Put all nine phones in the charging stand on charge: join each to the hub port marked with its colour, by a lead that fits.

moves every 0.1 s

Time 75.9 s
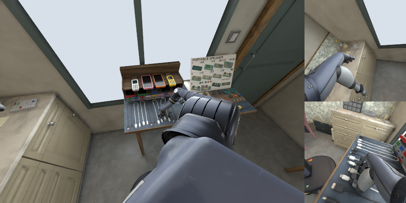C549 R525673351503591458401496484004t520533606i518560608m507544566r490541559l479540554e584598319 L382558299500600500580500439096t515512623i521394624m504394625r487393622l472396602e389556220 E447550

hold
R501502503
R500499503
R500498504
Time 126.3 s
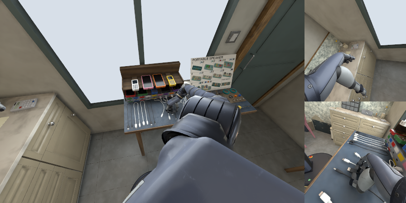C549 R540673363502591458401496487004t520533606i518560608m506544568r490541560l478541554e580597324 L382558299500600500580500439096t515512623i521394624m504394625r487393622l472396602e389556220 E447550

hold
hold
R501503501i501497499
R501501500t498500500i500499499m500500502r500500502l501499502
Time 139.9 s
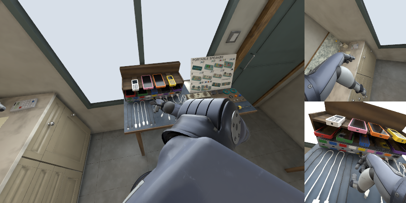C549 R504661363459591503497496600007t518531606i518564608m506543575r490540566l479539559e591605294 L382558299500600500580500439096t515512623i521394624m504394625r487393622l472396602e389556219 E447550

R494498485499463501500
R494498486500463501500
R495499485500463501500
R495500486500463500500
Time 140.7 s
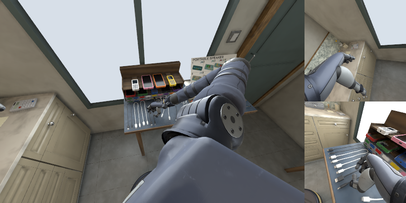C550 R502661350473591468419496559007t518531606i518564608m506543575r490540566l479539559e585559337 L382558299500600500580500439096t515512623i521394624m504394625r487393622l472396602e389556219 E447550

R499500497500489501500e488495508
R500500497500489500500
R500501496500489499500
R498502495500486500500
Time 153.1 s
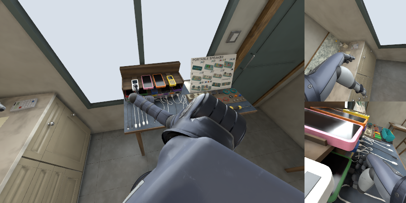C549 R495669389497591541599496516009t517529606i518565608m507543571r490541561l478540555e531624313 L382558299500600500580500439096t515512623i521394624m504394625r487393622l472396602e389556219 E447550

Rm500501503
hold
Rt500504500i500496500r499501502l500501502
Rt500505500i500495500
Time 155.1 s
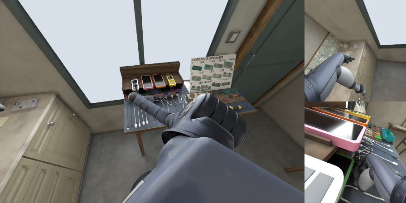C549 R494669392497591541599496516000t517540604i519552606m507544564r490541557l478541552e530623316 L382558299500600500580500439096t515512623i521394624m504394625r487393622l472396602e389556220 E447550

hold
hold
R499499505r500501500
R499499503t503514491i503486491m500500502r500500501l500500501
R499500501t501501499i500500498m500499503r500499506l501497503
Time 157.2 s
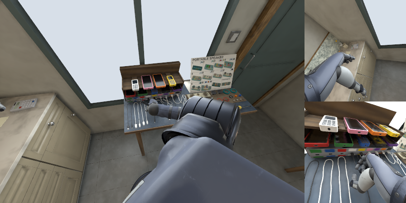C549 R493661367462591517531495595008t517531606i518564608m506543574r490540566l479539559e580607311 L382558299500600500580500439096t515512623i521394624m504394625r487393622l472396602e389556219 E447550

R494498485499463501500e528453524
R493498486499463500500e519451528
R493498487500463500500e509450532
R494499487500463501500e500451534
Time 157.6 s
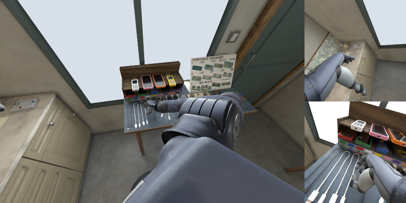C549 R490661360459591496482496598008t517531606i518564608m506543574r490540566l479539559e588586323 L382558299500600500580500439096t515512623i521394624m504394625r487393622l472396602e389556219 E447550

R494499487499464501500
R496499491500472501500
R498499496500481500500
R498500496500485500500
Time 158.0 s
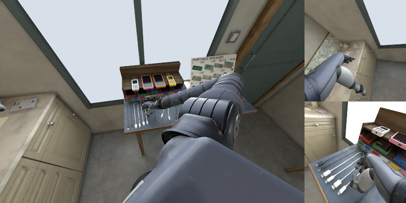C549 R488661353466591476436496577008t517531606i518564608m506543574r490540566l479539559e584571335 L382558299500600500580500439096t515512623i521394624m504394625r487393622l472396602e389556219 E447550

R498499496500486501500
R498500495500486500500
R499500496500489500500
R500500499500493500500
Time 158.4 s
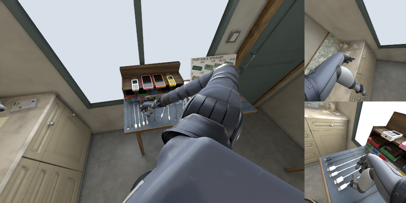C549 R487661351471591471423496564008t517531606i518564608m506543574r490540566l479539559e579566340 L382558299500600500580500439096t515512623i521394624m504394625r487393622l472396602e389556219 E447550

R500501498499495500500
R499500498500495500500
R500500497500495500500
R500501498500495500500
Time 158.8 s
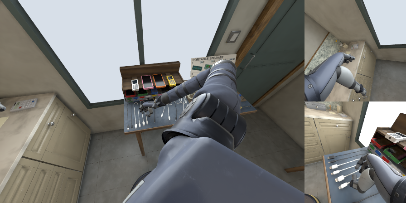C549 R487661350473591468418496556008t517531606i518564608m506543574r490540566l479539559e576563343 L382558299500600500580500439096t515512623i521394624m504394625r487393622l472396602e389556219 E447550

R500501498500495500500
R500501497500494500500
R500501497500494500500
R500500498500495500500
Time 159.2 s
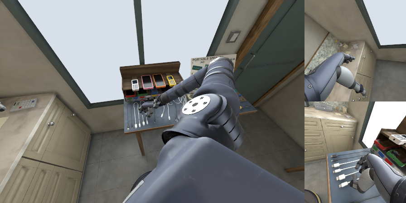C549 R487661349475591466414495550008t517531606i518564608m506543574r490540566l479539559e574561345 L382558299500600500580500439096t515512623i521394624m504394625r487393622l472396602e389556219 E447550

R500501497499495499500
R499501497500494500500
R499500498500494500500
R499501496500492500500
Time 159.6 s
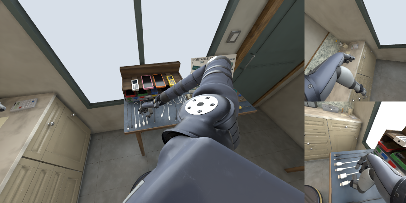C549 R487661348479591464410496543008t517531606i518564608m506543574r490540566l479539559e571561346 L382558299500600500580500439096t515512623i521394624m504394625r487393622l472396602e389556219 E447550

R497503492500481500500
R497507488500471500500
R497507488500470500500
R498507490499474499500
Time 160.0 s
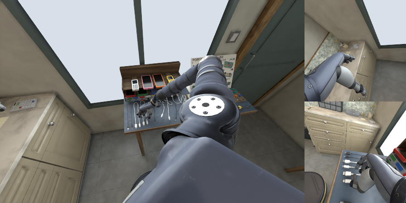C549 R487663344491591459401495512008t517531606i518564608m506543574r490540566l479539559e563562350 L382558299500600500580500439096t515512623i521394624m504394625r487393622l472396602e389556219 E447550

R499506493499481499500
R499505494500487500500
R500505496500493500500
R500505498500497500500
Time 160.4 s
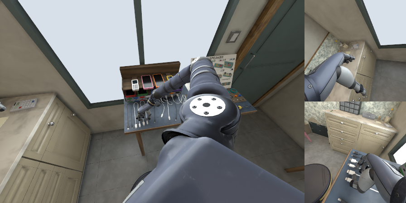C549 R487666341503591458401496485008t517531606i518564608m506543574r490540566l479539559e557565352 L382558299500600500580500439096t515512623i521394624m504394625r487393622l472396602e389556219 E447550

hold
R500502500
hold
hold
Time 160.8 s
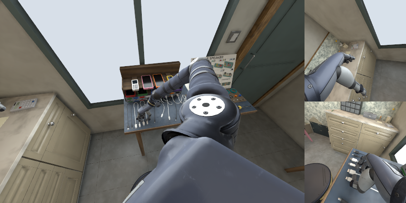C549 R487667341503591458401496484008t517531606i518564608m506543574r490540566l479539559e556566352 L382558299500600500580500439096t515512623i521394624m504394625r487393622l472396602e389556219 E447550

R499500499
R498504496
R497508492500501500500
R497508494
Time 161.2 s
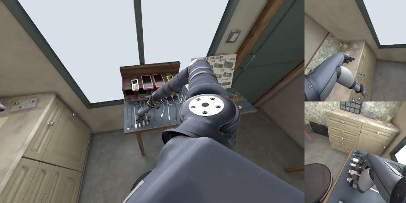C549 R486670339503591458401496485008t517531606i518564608m506543574r490540566l479539559e555567352 L382558299500600500580500439096t515512623i521394624m504394625r487393622l472396602e389556219 E447550

R499507497
R500505500
R501504500
hold
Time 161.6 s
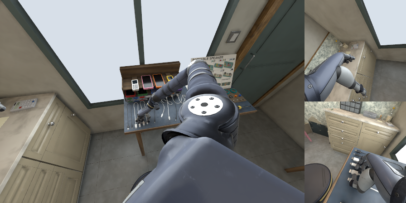C549 R486671339503591458401496485007t518531605i518564608m506543574r490540566l479539559e554568352 L382558299500600500580500439096t515512623i521394624m504394625r487393622l472396602e389556219 E447550

hold
hold
Rt499503501i501495500
hold
Rt499503501i501494500
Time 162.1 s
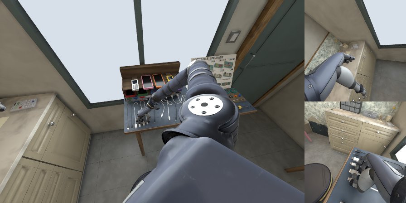C549 R486671339503591458401496485004t518533606i518560608m506543574r490540566l479539559e554568352 L382558299500600500580500439096t515512623i521394624m504394625r487393622l472396602e389556219 E447550

Rt499498500i500499499
Rt499501499i500497498m500500499r500500499l500500499
Rm500500497r500500497l501500497
R500501500i500497499
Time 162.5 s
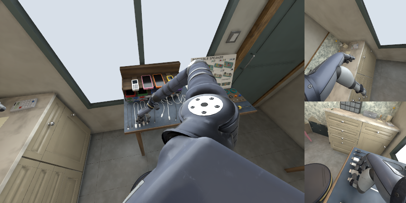C549 R486671339503591458401496485004t518533606i518560608m506544573r490540564l479539558e554568352 L382558299500600500580500439096t515512623i521394624m504394625r487393622l472396602e389556219 E447550

R500499501m500500497r500500497l501500497
R500498505i501496498m500500497r500500497
R499498509m500500497l500501498
R498499512i501497498r499501499
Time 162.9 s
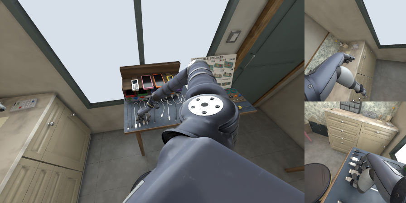C549 R485671341503591458401496485004t518533606i518560608m506544569r491540561l479540555e554568352 L382558299500600500580500439096t515512623i521394624m504394625r487393622l472396602e389556219 E447550

R497500514
R497503513i500497499
R498509510r500501500
R499510506
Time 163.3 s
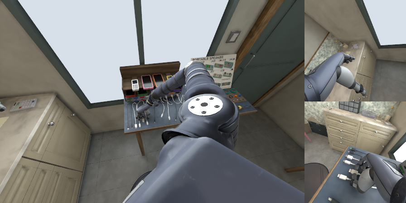C549 R484672346503590458401496485004t518533606i518560608m506544568r490541560l479540554e551570352 L382558299500600500580500439096t515512623i521394624m504394625r487393622l472396602e389556219 E447550

hold
hold
hold
R501504501t499503499i501495498l500500501
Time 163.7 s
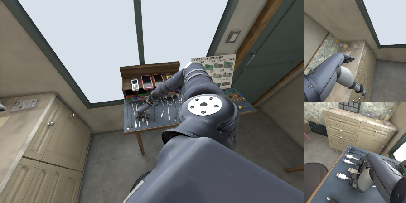C549 R484673347503591458401496485004t519533606i518560608m506544568r490541560l479540554e550571353 L382558299500600500580500439096t515512623i521394624m504394625r487393622l472396602e389556220 E447550

R501503501t499507497i502492496l501500500
Rt499511495i502488494m500501498r500501498l500500499
R501502501i502487494m500500497l500501498
R501501501m500500497r500501497l500501498
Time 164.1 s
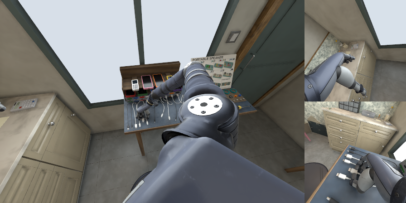C549 R484673347503591458401496485004t520533606i518560608m506544566r490542559l478541554e550570353 L382558299500600500580500439096t515512623i521394624m504394625r487393622l472396602e389556219 E447550

R501500501t499512494m500501497l500501498
R501499501i502487493r500501498
R500498500
R500497499t500509496i502490495r500501499l500500499
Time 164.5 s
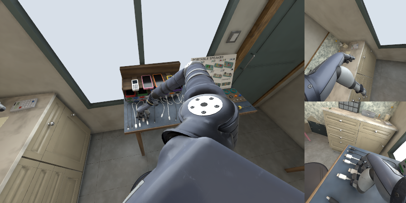C549 R484672347503591458401496485004t518533606i518559609m506545563r490543557l478542552e551570352 L382558299500600500580500439096t515512623i521394624m504394625r487393622l472396602e389556219 E447550

R500496499t500506497i502493496m500500499
R500495500
R500494500i501493496
R500493500500502500500
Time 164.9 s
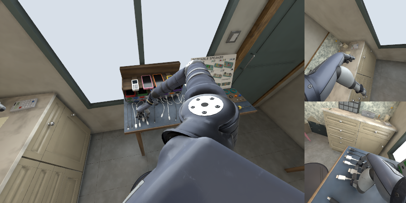C549 R484670347503591458401496485004t518533606i519559609m506545562r490543556l478542551e552568352 L382558299500600500580500439096t515512623i521394624m504394625r487393622l472396602e389556219 E447550

R500492500500506500500
R501489500500514500500
R501488500500522500500
R501489501500528501500
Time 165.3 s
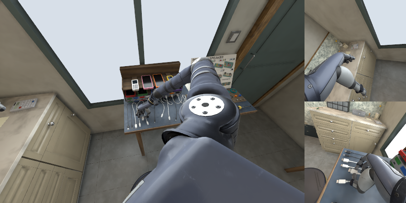C549 R484666347497591458400496500004t518533606i518559609m506545562r490543556l478542551e560565351 L382558299500600500580500439096t515512623i521394624m504394625r487393622l472396602e389556219 E447550

R501492501500529501500
R501496502500522500500i502492496
R501498503500515500500t500508497i502491496
R500498503500512500500t499506497i501492496
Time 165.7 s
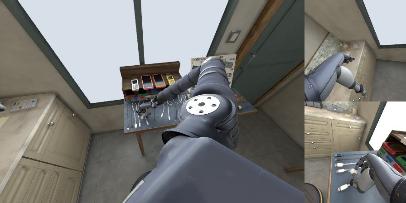C549 R484663348480591462408496539004t518533606i519559609m506545562r490543556l478542551e568563348 L382558299500600500580500439096t515512623i521394624m504394625r487393622l472396602e389556219 E447550

R500498503500511500500i501493496
R500498503500511500500t500506497
R500498502500510500500
R500498502500509501500
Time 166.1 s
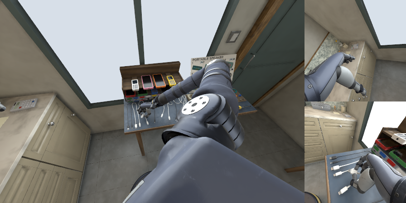C549 R484663349474591466416496554004t518533606i519559609m506545562r490543556l478542551e572565345 L382558299500600500580500439096t515512623i521394624m504394625r487393622l472396602e389556219 E447550

R500499503500508500500
R500499503500508500500
R499498503500508500500e510510491
R500499503500508500500
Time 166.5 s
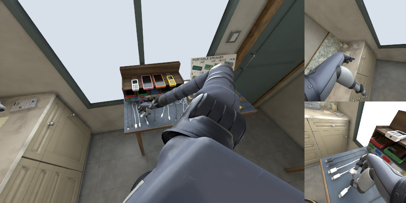C549 R484662351471590469422496563004t518533606i519559609m506545562r490543556l478542551e577568341 L382558299500600500580500439096t515512623i521394624m504394625r487393622l472396602e389556219 E447550

R500499503501508500500
R500499503500508500500
R500499505500513500500
R499498510500523500500
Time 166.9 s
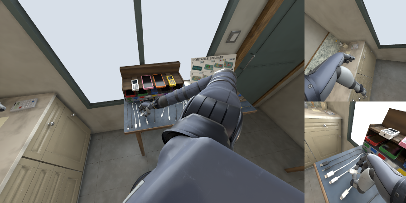C549 R484662353466591474434496575004t518533606i519559609m506545562r490543556l478542551e580572338 L382558299500600500580500439096t515512623i521394624m504394625r487393622l472396602e389556219 E447550

R500498512500529500500t501507497i501492496
R501497513501531500500t501508496i501491495
R500498512501532500500t501509496i501490495
R499500511500532500500t501510495i502489494
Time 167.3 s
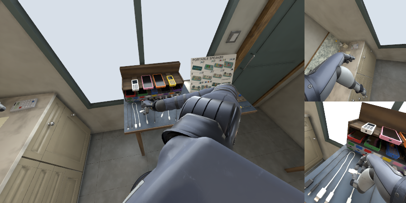C549 R484661358459591490468496595004t518533607i518559609m506545562r490543556l478542551e583586328 L382558299500600500580500439096t515512623i521394624m504394625r487393622l472396602e389556219 E447550

R498500510500531501500t501512494i502488493e488543478
R498501510501531500500t501513493i503487492e481543480
R498502510501531500500e473543480
R497502510500531500500e467541481
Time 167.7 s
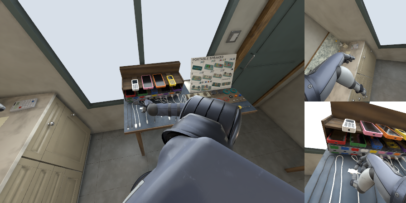C549 R484661365459590513522496597004t518533606i521559609m506545562r490543556l478542551e576604319 L382558299500600500580500439096t515512623i521394624m504394625r487393622l472396602e389556219 E447550

R497503511500531500500e461538484
R497504512500531500500e457533487
R496504512500532500500e453528489
R496504512501532499500e451523492
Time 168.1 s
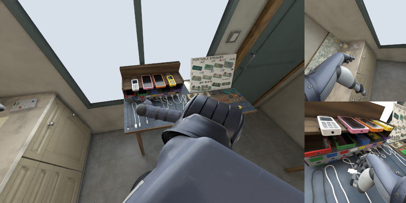C549 R484663370467590528560497580004t518533606i522559609m506545562r490543556l478542551e559619312 L382558299500600500580500439096t515512623i521394624m504394625r487393622l472396602e389556219 E447550

R496505512500530499500e451518495
R496506512500530500500e451512497
R497506511500528500500e454507500
R498505510500524500500
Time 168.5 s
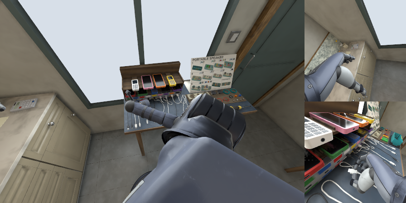C549 R484665376484590540590497544004t518533606i522559609m506545562r490543556l478542551e538625311 L382558299500600500580500439096t515512623i521394624m504394625r487393622l472396602e389556219 E447550

R498504509500519500500t502511495i499489494
R498503508500514500500t501507497i498492496r499500499
R499501507501509500500t501506497i498493496
R499501507500504499500
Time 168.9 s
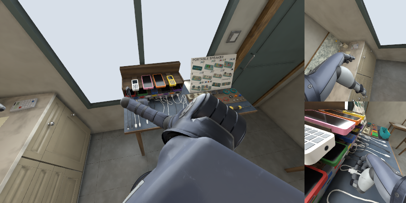C549 R483667380496590543598496517004t518533607i519559609m506545562r490543556l478542551e527624312 L382558299500600500580500439096t515512623i521394624m504394625r487393622l472396602e389556219 E447550

R499500507i500493497
R499500506500500500500
R499500504
R500500502
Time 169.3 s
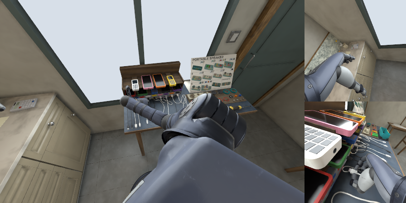C549 R483667383497590543599496516004t519533607i518559609m506545562r489543556l478542551e525623313 L382558299500600500580500439096t515512623i521394624m504394625r487393622l472396602e389556219 E447550

hold
hold
hold
R498499507500498500500
R496499513500497500500
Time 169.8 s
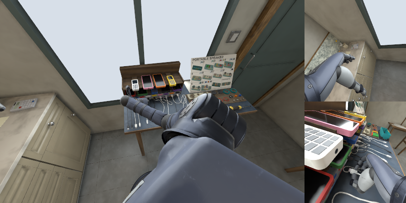C549 R483667383496590543599496517004t519533607i518559609m506545562r489543556l478542551e525623314 L382558299500600500580500439096t515512623i521394624m504394625r487393622l472396602e389556219 E447550

R497500512500498500500
R498500509
R499499506
R500499504
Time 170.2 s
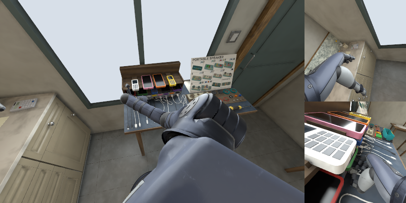C549 R481667388495590543598496519004t519533607i518559609m506545562r489543556l478542551e523622316 L382558299500600500580500439096t515512623i521394624m504394625r487393622l472396602e389556219 E447550

R500500503
R499500503
R499500503503500501500
R499500503505500501500
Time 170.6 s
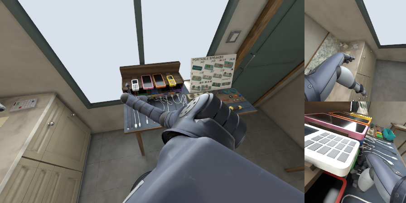C549 R481667390495589544598496519004t519533607i518559609m506545562r489543556l478542551e523621316 L382558299500600500580500439096t515512623i521394624m504394625r487393622l472396602e389556219 E447550

R499500503506500501500t500507497i502493496
R498500503507500501500t500508496i502492495
R498500503505500501500t501509495i502490494
Rt501510495i501489494
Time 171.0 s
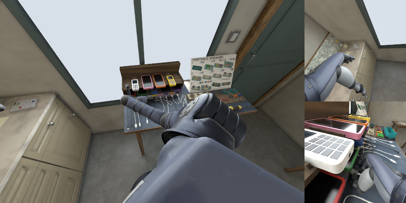C549 R481667391494586551598496519004t518533606i519559609m506545562r489543556l478542551e523622315 L382558299500600500580500439096t515512623i521394624m504394625r487393622l472396602e389556219 E447550

Rt502511495i502488493
Rt502513494i503487492
hold
hold
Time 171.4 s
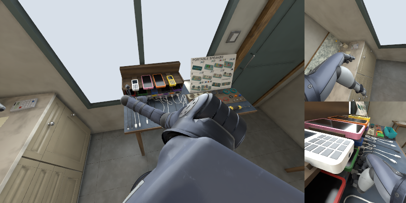C549 R481667391494585552598496518004t518533606i520559609m506545562r489543556l478542551e523622315 L382558299500600500580500439096t515512623i521394624m504394625r487393622l472396602e389556219 E447550

Rt501512494
R499500502500499500500
Rt501510495i500488493
R498500501t501504498i500496498
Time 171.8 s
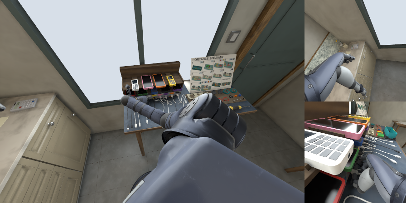C549 R481667391493585552598496519004t518533606i520559609m506545562r489543556l478542551e524622315 L382558299500600500580500439096t515512623i521394624m504394625r487393622l472396602e389556219 E447550

R499500500t500499500i500501500
Rt500498500i500502500
R500501499499500500500t500496502i500503500
R500503496496501499500t500496501i501504500
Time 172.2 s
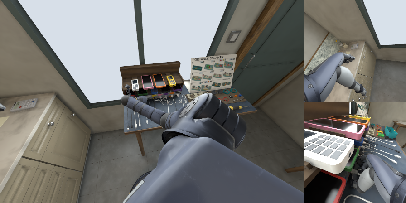C549 R481667390493585551598496519007t518531607i520562609m506545562r489543556l478542551e524622315 L382558299500600500580500439096t515512623i521394624m504394625r487393622l472396602e389556219 E447550

R501504493493502499500t500498500i500504500m500500501r500499501l500500501
R502504493492502499500i499502499m500499505r500498504l501499504
R502504493492502499500i498501499m500498507r500499503l501499503
Ri498500499m500498508r500499506l501498505
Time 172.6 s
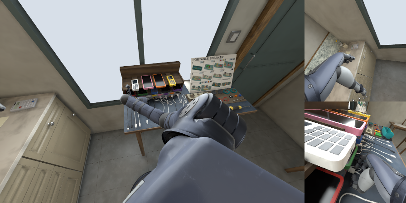C549 R482669387496591542599497516010t518529607i519565608m506544567r490542559l478541554e522622315 L382558299500600500580500439096t515512623i521394624m504394625r487393622l472396602e389556219 E447550

Rm500500506l500500503
Rm500501504r500500504l500500503
Ri499500500r500500502
Rt500504500i500497500m500500502r500499503l501499503
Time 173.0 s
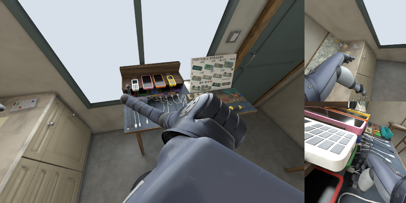C549 R482669387496591541599497516010t518529607i518565608m506544573r490541564l478540558e522622315 L382558299500600500580500439096t515512623i521394624m504394625r487393622l472396602e389556219 E447550

R501500500500500499500t499505499i500495500m500500501
hold
Rt500502500i501495500
Ri500495500
